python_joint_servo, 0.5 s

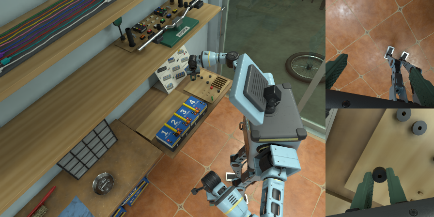R joints 86 73 -89 66 91 -80 -108, 423 -629 79, 1 1 -100, -98 -18 -1, 23. L joints 115 81 -94 126 100 -99 -126, 312 381 229, 0 0 -100, 15 -99 0, 104. Torso joints 519. Base. Camera 357 728 1474, 17 -59 -79, -98 -10 -14
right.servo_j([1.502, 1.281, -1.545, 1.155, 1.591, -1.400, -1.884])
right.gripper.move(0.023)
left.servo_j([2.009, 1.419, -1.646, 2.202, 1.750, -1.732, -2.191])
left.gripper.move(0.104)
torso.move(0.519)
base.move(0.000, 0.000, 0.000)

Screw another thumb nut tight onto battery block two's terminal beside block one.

right.servo_j([1.527, 1.290, -1.532, 1.215, 1.576, -1.437, -1.885])
right.gripper.move(0.000)
left.servo_j([2.009, 1.420, -1.646, 2.202, 1.750, -1.732, -2.192])
